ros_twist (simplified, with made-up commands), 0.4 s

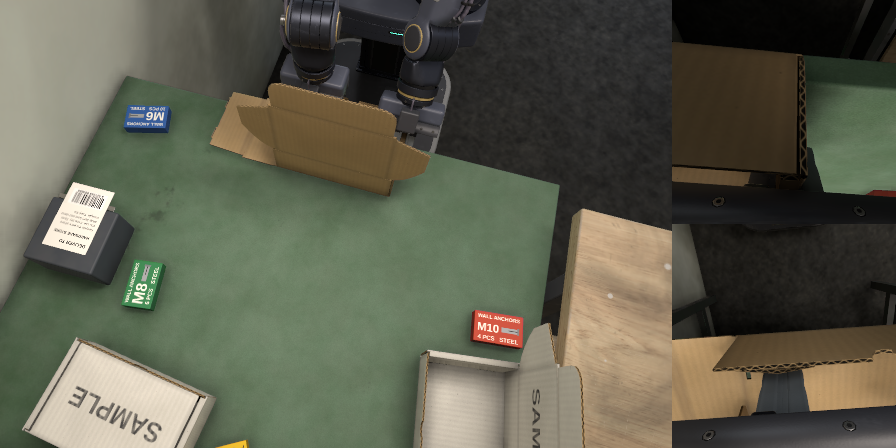R 460 -39 832, 2 0 -100, -1 100 0, 0. L 516 135 822, 59 0 -81, 0 100 0, 9. Base. Camera 961 142 1629, -34 -9 -93, -28 96 1

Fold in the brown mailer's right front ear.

right_twist: {linear: {x: 0.046, y: -0.092, z: 0.124}, angular: {x: 0.07, y: -0.63, z: -0.02}}
right_gripper: {position: 0.040}
left_twist: {linear: {x: -0.001, y: 0.001, z: 0.000}, angular: {x: 0.00, y: 0.00, z: 0.00}}
left_gripper: {position: 0.001}
cmd_vel: {linear: {x: 0.000, y: 0.000}, angular: {z: 0.000}}
